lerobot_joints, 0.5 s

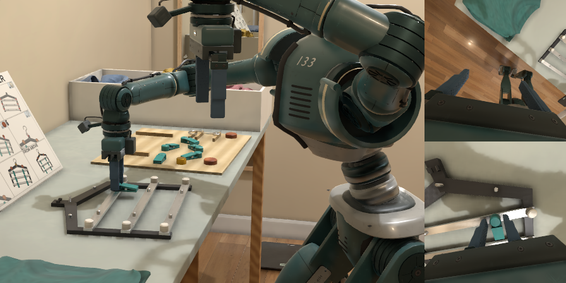R joints 70 50 -77 97 77 -89 62, 477 -256 35, 0 0 -100, -29 -96 0, 34. L joints 145 63 -115 103 -61 109 -140, 371 330 346, 0 0 -100, 0 -100 0, 110. Torso joints 346. Base. Camera 585 1377 556, -20 -95 -25, -98 20 2
{"right_j1.pos": 70.1, "right_j2.pos": 50.4, "right_j3.pos": -77.1, "right_j4.pos": 96.8, "right_j5.pos": 77.2, "right_j6.pos": -88.8, "right_j7.pos": 62.1, "right_grip.pos": 31, "left_j1.pos": 145.5, "left_j2.pos": 63.0, "left_j3.pos": -114.7, "left_j4.pos": 103.5, "left_j5.pos": -60.6, "left_j6.pos": 109.3, "left_j7.pos": -139.9, "left_grip.pos": 100, "t1.pos": 346.1, "forward.pos": 0.0, "left.pos": 0.0, "turn_left.pos": 0.0}

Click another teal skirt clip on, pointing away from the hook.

{"right_j1.pos": 72.0, "right_j2.pos": 54.5, "right_j3.pos": -75.0, "right_j4.pos": 100.2, "right_j5.pos": 79.8, "right_j6.pos": -92.3, "right_j7.pos": 62.4, "right_grip.pos": 28, "left_j1.pos": 145.5, "left_j2.pos": 63.0, "left_j3.pos": -114.7, "left_j4.pos": 103.5, "left_j5.pos": -60.5, "left_j6.pos": 109.3, "left_j7.pos": -139.8, "left_grip.pos": 100, "t1.pos": 346.0, "forward.pos": -0.1, "left.pos": -0.1, "turn_left.pos": 0.0}
